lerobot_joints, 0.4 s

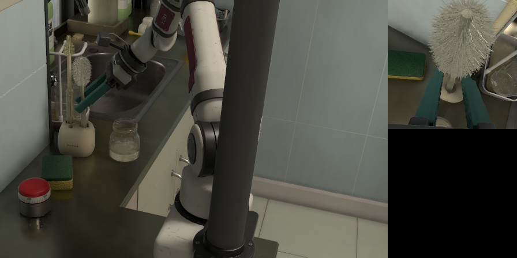R joints 61 43 92 44 61 35, 378 -344 136, 67 20 -71, 38 -92 11, 25. Camera -121 763 728, 18 -86 -47, -97 -25 8
{"j1.pos": 61.2, "j2.pos": 43.5, "j3.pos": 91.8, "j4.pos": 43.6, "j5.pos": 61.1, "j6.pos": 35.2, "grip.pos": 32}

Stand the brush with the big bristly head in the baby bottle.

{"j1.pos": 61.2, "j2.pos": 43.4, "j3.pos": 92.1, "j4.pos": 43.8, "j5.pos": 60.9, "j6.pos": 35.1, "grip.pos": 27}
